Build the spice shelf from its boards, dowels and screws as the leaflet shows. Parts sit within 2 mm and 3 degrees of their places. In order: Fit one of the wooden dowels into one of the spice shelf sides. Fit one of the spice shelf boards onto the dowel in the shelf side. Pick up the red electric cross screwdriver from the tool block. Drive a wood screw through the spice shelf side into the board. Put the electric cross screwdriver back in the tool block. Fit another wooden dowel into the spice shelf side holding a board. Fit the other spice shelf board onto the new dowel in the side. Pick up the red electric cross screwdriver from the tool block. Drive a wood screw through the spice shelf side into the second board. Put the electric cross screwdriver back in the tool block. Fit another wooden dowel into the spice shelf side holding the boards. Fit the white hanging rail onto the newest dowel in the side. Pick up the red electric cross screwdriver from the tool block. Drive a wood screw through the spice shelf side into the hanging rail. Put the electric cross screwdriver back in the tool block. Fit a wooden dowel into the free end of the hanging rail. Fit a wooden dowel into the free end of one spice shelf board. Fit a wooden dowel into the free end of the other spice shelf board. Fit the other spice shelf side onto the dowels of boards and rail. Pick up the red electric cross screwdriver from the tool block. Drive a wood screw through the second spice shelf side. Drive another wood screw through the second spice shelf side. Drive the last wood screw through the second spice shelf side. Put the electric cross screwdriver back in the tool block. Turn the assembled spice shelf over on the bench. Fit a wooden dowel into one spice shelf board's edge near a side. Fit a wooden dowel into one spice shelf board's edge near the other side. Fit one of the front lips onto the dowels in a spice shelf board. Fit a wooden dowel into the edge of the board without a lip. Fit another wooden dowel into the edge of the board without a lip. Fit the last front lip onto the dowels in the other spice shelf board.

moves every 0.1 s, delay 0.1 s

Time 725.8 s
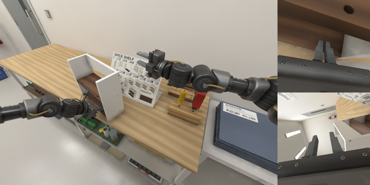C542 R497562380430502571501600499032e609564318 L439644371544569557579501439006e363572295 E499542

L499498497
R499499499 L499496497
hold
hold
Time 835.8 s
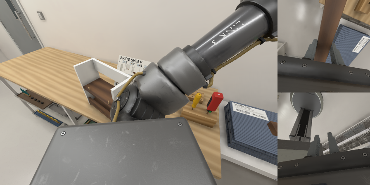C542 R568571205471594482555501416022e575486157 L620571280502600508532492594035e564492311 E585542

B500499563
L500499501 B500499568
L499499501 B500499570
B500499575
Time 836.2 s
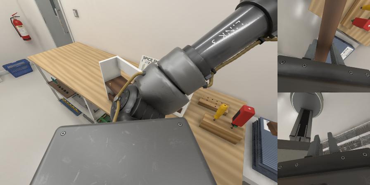C542 R568571205471594482555501416022e575486158 L620571280502600508533492594035e563492312 E585542

B500499577
B500499578
B500499580
B500499583
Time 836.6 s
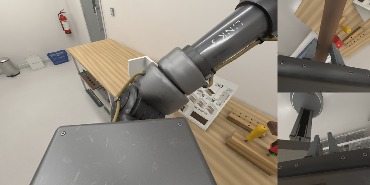C542 R568571204471594482555500416022e573486155 L620571280502600508532492594035e566492309 E585542

L499499500 B500499585
R499499501 B500499585
B500499586
B501499586
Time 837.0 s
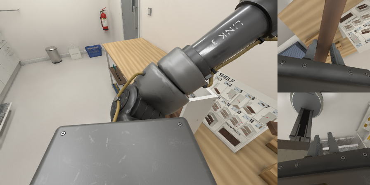C542 R568571205471594482555501416022e575486158 L620571280502600508532492594035e563492312 E585542

B501499586
B500499586
B500499586
B501499584
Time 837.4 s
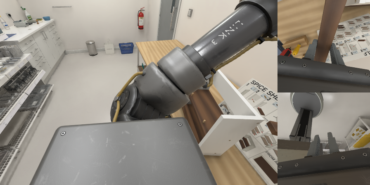C542 R568571205471594482555501416022e573486155 L620571280502600508532492594035e565492310 E585542

B501499582
B501498580
B501498579
B501498577
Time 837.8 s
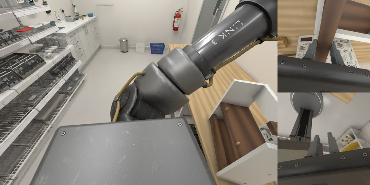C542 R568571205471594482555500416022e575486158 L620571280502600508532492594035e563492312 E585542

B500498574
R499500500 B500498570
B501498565
B501498562
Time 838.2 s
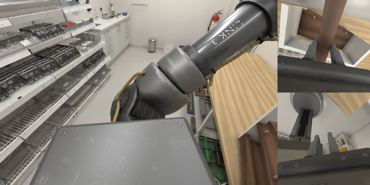C542 R568571205471594481555500416022e575486157 L620571280502600508532492594035e564492311 E585542

B501498560
L500500499 B501498556
B501498551
B501498547
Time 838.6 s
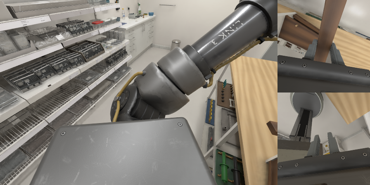C542 R568571205471594482555500416022e573486155 L620571280502600508533492594035e566492310 E585542

L499499499 B500498540
B500498536
B500498530
B501498526
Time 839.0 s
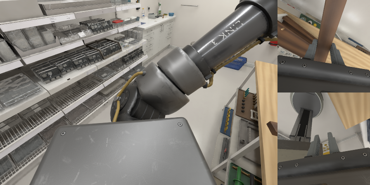C542 R568571205471594481555500416022e574486156 L620571280503600508532492594035e565492310 E585542

R500500499 B500498520
L501500499 B500498516
R499500499 B500498509
L500499498 B500498504
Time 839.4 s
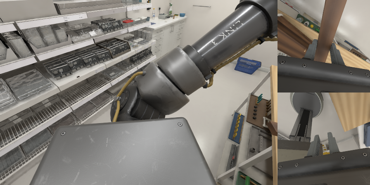C542 R568571204471594482555500416022e573486155 L620571280502600508532492594035e566492309 E585542

hold
R500500499
hold
hold
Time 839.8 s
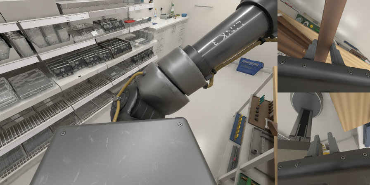C542 R568571204471594482555500416022e573486155 L620571279502600508533492594035e566492309 E585542

hold
B500500500 E496500
E481500
E458500
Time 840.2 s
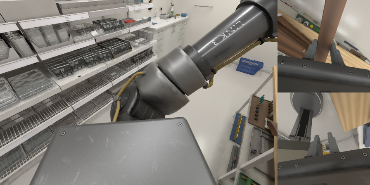C542 R569571205471594481556500417022e574486156 L620571281502600508532492595035e565492309 E584542

E430500
E403500
E379500
E359500
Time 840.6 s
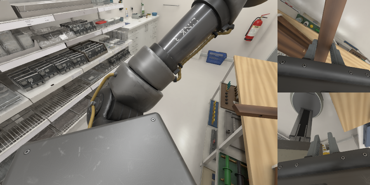C542 R572571223477594475574500433022e589486177 L604571309500600508507492599035e543492324 E570542

E343500
E333500
E328500
E329500
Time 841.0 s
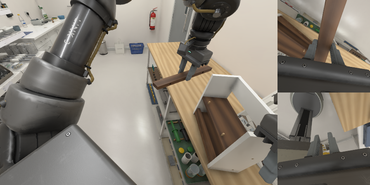C542 R561571269497594466600500491022e602486243 L534571357495600507446492584035e477492332 E533542

E337500
E351500
E370500
E393500
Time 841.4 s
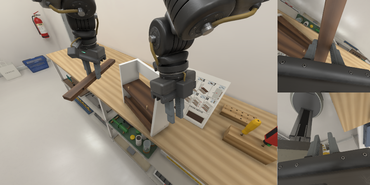C542 R518571301520594472581500559022e567486308 L440571349492600502404492527035e414492293 E492542

E421500
E451500
hold
hold
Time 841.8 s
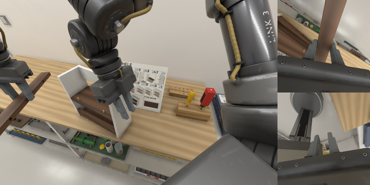C542 R488571303529594482550500587022e530486329 L397571316492600499401492487035e395492254 E468542

hold
hold
hold
hold
R496500506 L502502501503504498500
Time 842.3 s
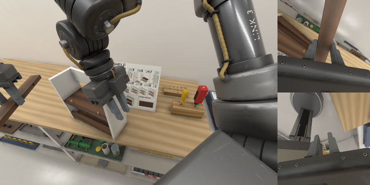C542 R486571303530594483548500587022e528486330 L396571314492600499402492485035e395492252 E467542

R492500513 L505506503506510497500
R486500521 L508511506510518494500
R482500526 L510515509514525492500
R483500524 L512517510518529492500
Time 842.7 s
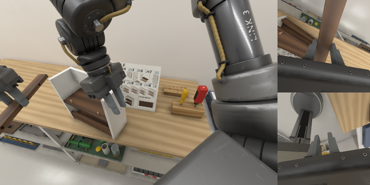C542 R482571309530594483549501587022e525486329 L398574316498600509400498502035e389493249 E467542

R488500518 L513517511521530493500e461521475
R494500510 L515517511523531495500e463524475
L517517511525531497500e464528477
L517517511526529499500
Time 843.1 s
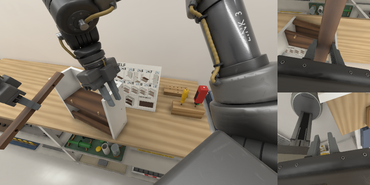C542 R478571316530594483549501587022e521486328 L404582321515592535410499543035e374501239 E467542

L515516510526527500500
L513516510527526502500
L513515510528525504500
L513514509529522505500e478541487
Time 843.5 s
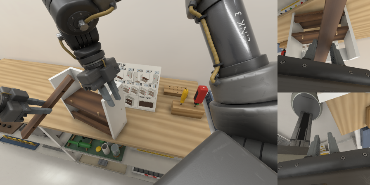C542 R478571316530594483548501587022e521486328 L410589325534573559436472571035e359520231 E467542

L514514509531521506500e480544489
L514514509532519508500
L513515509533517509500
R500500500 L512515509534515510500
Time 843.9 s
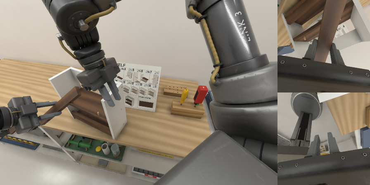C542 R478571316530594483548500587022e521487328 L416595329546548575460436566035e352538228 E467542

L512515508536514511500
Re500501500 L512515508536511512500e499558503
L512515507536508512500e504557507
L512513507535505512500e508553510
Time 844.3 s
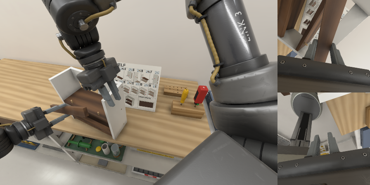C542 R478571316530594483548500587022e521486328 L420600332553521582480409537035e351556228 E467542

L511512505533504511500
L509510504526502509500
L506507502517500505500
L503503501509500502500
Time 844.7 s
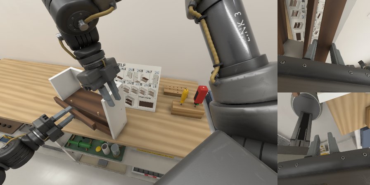C542 R478571316530594483548500587022e521487328 L424605334556494583495400496035e355577232 E467542

hold
hold
hold
L503499503
L505499506499500501500
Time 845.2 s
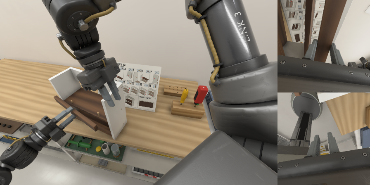C542 R478571316530594483548500587022e521487328 L424605334556492583496400493035e355579233 E467542

L507499511
L507499514
L507499515
L506499514
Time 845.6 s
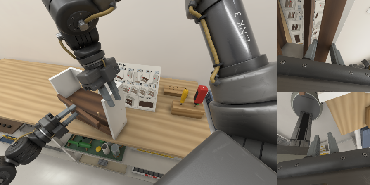C542 R478571316530594483548500587022e521487328 L426605338556493583496400494035e357579236 E467542

L503500510
L500500506
hold
hold
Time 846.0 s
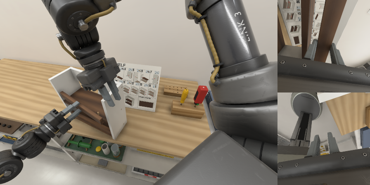C542 R478571316530594483548500587022e521487328 L428605343556493583496400494035e359579240 E467542

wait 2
L499499500
L498499501
L497500501
L497500501
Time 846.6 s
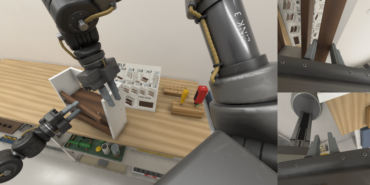C542 R478571316530594483548500587022e521487328 L427605343556493583496400494035e359579240 E467542

hold
L498499501
L497499501
L500500500
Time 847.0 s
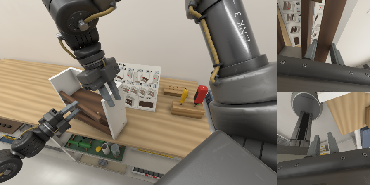C542 R478571316530594483548500587022e521487328 L426605343556493583496400494035e359579240 E467542

hold
hold
hold
hold
